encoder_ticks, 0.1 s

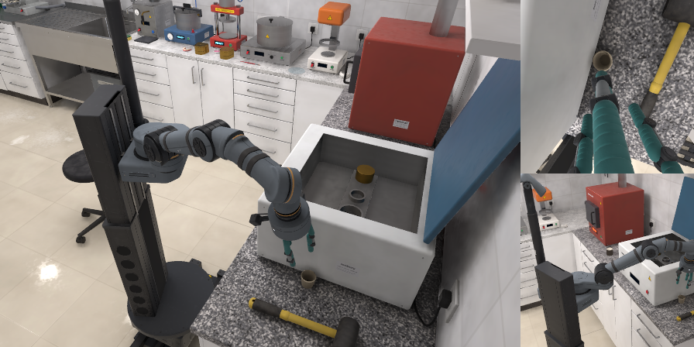R joints 58 -16 55 45 -12 97 -113, 564 -400 196, 19 21 -96, 62 -78 -5, 60. Torso joints 871. Base. Camera 481 -1080 978, -3 79 -61, 100 5 2
2709,1867,2674,2558,1906,3150,766,60,871,0,0,2048

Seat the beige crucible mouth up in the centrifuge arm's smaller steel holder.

2745,1816,2682,2566,1922,3114,789,60,871,0,0,2048
